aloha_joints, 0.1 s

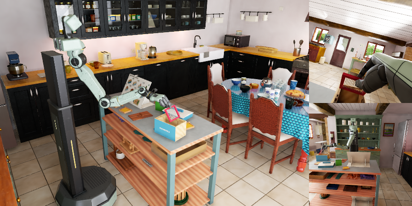R joints 45 24 89 -46 -50 64, 529 -607 239, 33 -59 -74, -15 -80 58, 0, tips 20 46 148, 22 68 150, 8 54 76, -14 52 67. Torso joints 732. Base. Camera -694 -1856 1007, 60 70 -39, 76 -65 -1
[0.786, 0.418, 1.559, -0.799, -0.878, 1.116, 0.00, 0.020, 0.046, 0.148, 0.022, 0.068, 0.150, 0.008, 0.054, 0.076, -0.014, 0.052, 0.067, 0.732, 0.000, 0.000, 0.000]

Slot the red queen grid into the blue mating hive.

[0.789, 0.405, 1.557, -0.813, -0.845, 1.134, 0.00, 0.022, 0.062, 0.143, 0.025, 0.052, 0.144, 0.008, 0.054, 0.075, -0.013, 0.052, 0.067, 0.732, 0.000, 0.000, 0.000]
